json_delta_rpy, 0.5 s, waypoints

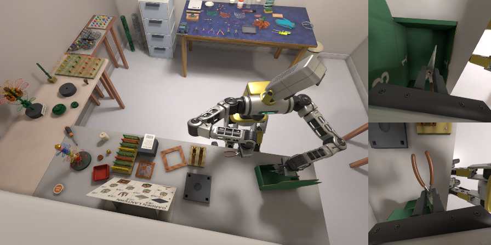R 334 -198 232, 0 0 -100, -100 -3 0, 14. L 425 65 116, -1 0 -100, -99 16 1, 17. Base. Camera 691 -519 1232, -50 0 -86, 4 100 -2

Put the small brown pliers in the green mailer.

{"right": {"position": {"x": -0.2, "y": 0.2, "z": 0.3}, "grip": 0.00}, "left": {"position": {"x": 2.5, "y": -9.7, "z": -4.0}, "rotation": {"roll": -0.1, "pitch": -0.4, "yaw": 0.1}, "grip": 0.01}, "base": {"forward": -0.1, "left": 0.0, "turn_left": 0.0}}
